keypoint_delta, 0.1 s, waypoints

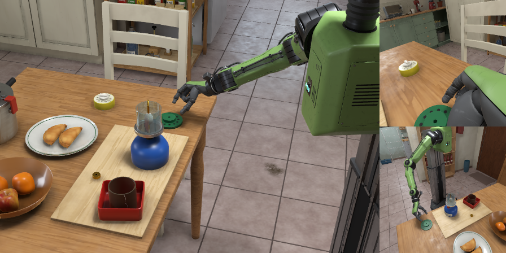R -26 1009 1615, -63 73 -26, -38 0 92, 39, tips 15 9 124, 15 84 125, 6 44 74, -10 40 66. Base. Camera 1086, 1 56 83, 100 -1 0

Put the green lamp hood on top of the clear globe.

R504513510495496499495495509t500500500i500500500m500500500r500500499 B500500500
